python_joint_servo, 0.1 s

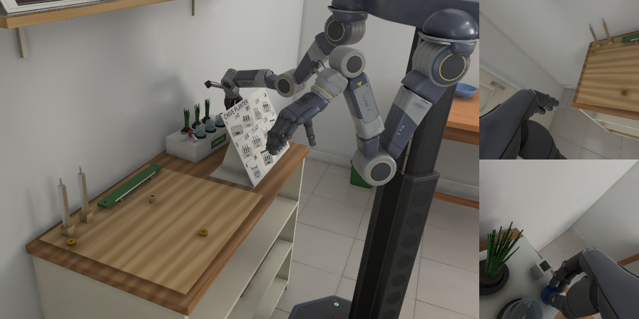R joints 66 45 -7 32 -30 -59 70, 261 -760 105, 0 0 -100, -47 -88 0, 5, tips 15 37 124, 24 57 125, 7 57 125, -10 40 66, -22 39 60. L joints -13 27 1 126 -8 -116 6, 429 143 385, 0 0 -100, -100 0 0, 96, tips 15 12 123, 21 -106 124, 4 -106 125, -13 -107 122, -28 -104 102. Torso joints 834. Base. Camera 924 1025 835, -34 -83 -45, -93 35 5
right.servo_j([1.150, 0.779, -0.129, 0.550, -0.531, -1.023, 1.228])
right.gripper.move(0.005)
right.move_thumb(0.015, 0.037, 0.124)
right.move_index(0.024, 0.057, 0.125)
right.move_middle(0.007, 0.057, 0.125)
right.move_ring(-0.010, 0.040, 0.066)
right.move_little(-0.022, 0.039, 0.060)
left.servo_j([-0.227, 0.463, 0.023, 2.195, -0.146, -2.018, 0.096])
left.gripper.move(0.096)
left.move_thumb(0.015, 0.012, 0.123)
left.move_index(0.021, -0.106, 0.124)
left.move_middle(0.004, -0.106, 0.125)
left.move_ring(-0.013, -0.107, 0.122)
left.move_little(-0.028, -0.104, 0.102)
torso.move(0.834)
base.move(0.000, 0.000, 0.000)

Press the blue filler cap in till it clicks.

right.servo_j([1.151, 0.772, -0.128, 0.565, -0.530, -1.030, 1.223])
right.move_middle(0.006, 0.057, 0.125)
right.move_ring(-0.010, 0.040, 0.067)
left.servo_j([-0.225, 0.461, 0.024, 2.198, -0.144, -2.018, 0.094])
